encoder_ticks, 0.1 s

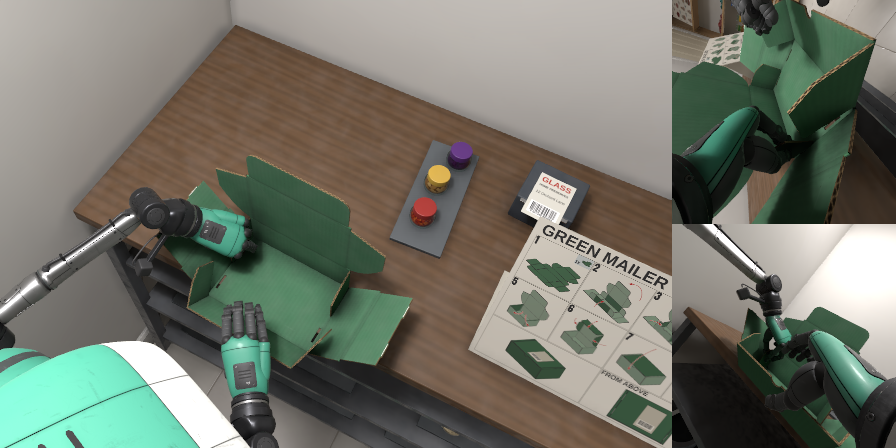R joints -5 20 -54 122 -56 -24 55, 353 113 73, 64 43 -64, 50 40 77, 73, tips 15 3 125, 21 91 125, 4 91 125, -13 91 121, -28 93 108. L joints 23 48 -22 103 77 -59 -80, 520 210 44, 51 0 -86, -2 100 -1, 0, tips 13 -38 124, 25 -49 125, 7 -51 123, -10 -43 56, -22 -41 51. Torso joints 270. Base. Camera 38 -180 1124, 48 19 -85, 45 -89 5
1996,2272,1438,3437,1414,1770,2676,73,15,3,125,21,91,125,4,91,125,-13,91,121,-28,93,108,2314,2594,1794,3217,2925,1382,1139,0,13,-38,124,25,-49,125,7,-51,123,-10,-43,56,-22,-41,51,270,0,0,2048

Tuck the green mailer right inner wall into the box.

1986,2241,1495,3389,1350,1867,2765,73,15,3,125,21,91,125,4,91,125,-13,91,121,-28,93,108,2321,2583,1783,3194,2924,1379,1127,0,19,-67,110,19,-34,118,5,-41,118,-11,-43,56,-22,-41,51,270,0,0,2048
